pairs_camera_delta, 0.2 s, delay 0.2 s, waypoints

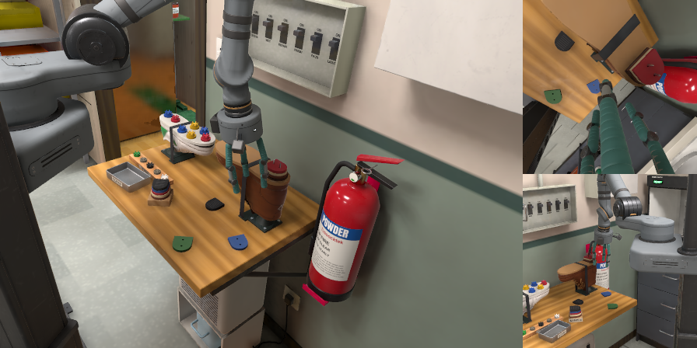R -33 18 953, 9 80 59, 75 -45 49, 67. Base. Camera 729, 9 -84 -54

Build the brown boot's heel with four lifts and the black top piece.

position x=-29 y=+99 z=+35 rotation rx=-0.5 ry=+0.0 rz=+1.1 | base forward=+0 left=+0 turn_left=+0.0
